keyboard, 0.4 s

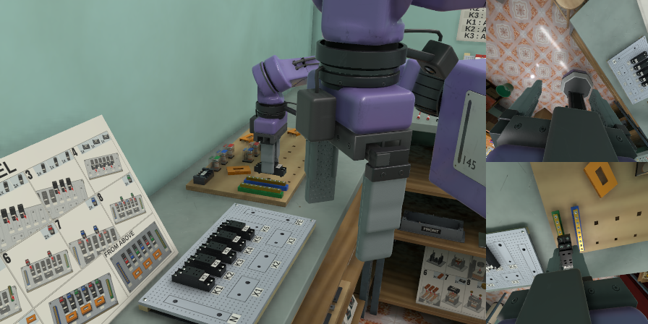R 66 464 1075, 1 100 0, 38 -1 93, 22. L 92 219 398, 0 100 0, -28 0 96, 94. Camera 549, 0 39 92, 100 -1 0

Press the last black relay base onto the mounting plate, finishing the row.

R> a32 r1 s86 x22
